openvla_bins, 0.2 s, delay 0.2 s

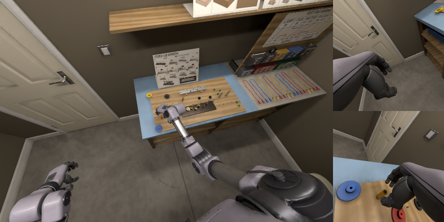R -40 35 878, -9 43 90, -86 -49 15, 37, tips 15 21 124, 23 74 125, 5 72 125, -13 72 122, -34 73 110. L -477 322 582, 0 47 88, 49 77 -41, 44, tips 15 -18 124, 23 -76 126, 5 -76 125, -13 -76 122, -34 -77 109. Base. Head -29 62. Camera 871, 0 -47 -88

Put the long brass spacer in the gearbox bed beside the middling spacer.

128 129 131 128 128 128 76 128 128 128 128 129 128 128 128 128 128 128 128 128 128 128 128 128 128 128 128 128 117 128 128 128 128 128 128 128 128 128 128 128 128 128 128 128 128 128 128 128 128
